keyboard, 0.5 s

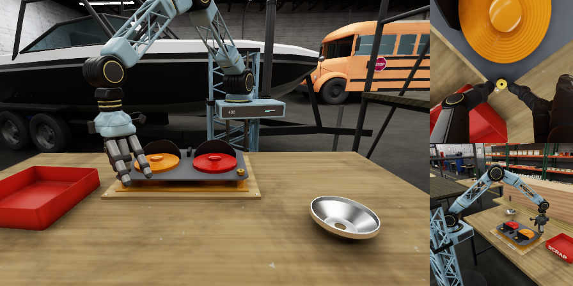R -293 271 598, 0 100 -1, 71 -1 -70, 27, tips 0 -26 175, 30 117 163, 0 24 178, -30 115 165. Base. Camera 341, 0 31 95, 100 1 0

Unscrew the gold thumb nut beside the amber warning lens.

> a5 w9 thumb 0 -1 1 index 0 2 -1 ring 0 2 -2
